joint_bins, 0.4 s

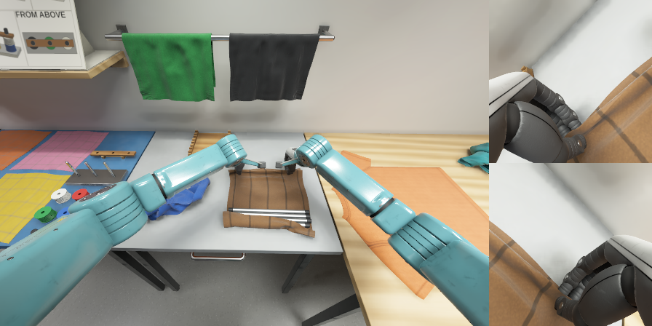R joints 58 21 -48 76 22 -67 40, 655 -165 772, 2 0 -100, 100 -1 2, 1, tips 16 42 121, 21 56 123, 4 59 123. L joints 71 4 -70 60 25 -66 58, 656 20 773, 2 0 -100, -100 1 -2, 0, tips 16 -41 121, 21 -55 123, 5 -58 123. Torso joints 234. Base. Head 0 45. Camera 178 0 1291, 71 0 -71, 0 -100 0

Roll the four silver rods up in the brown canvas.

130 126 128 123 129 130 126 0 128 130 128 128 127 127 128 126 128 129 126 129 122 129 131 126 2 129 127 127 127 129 127 128 131 128 128 128 128 128 128 128
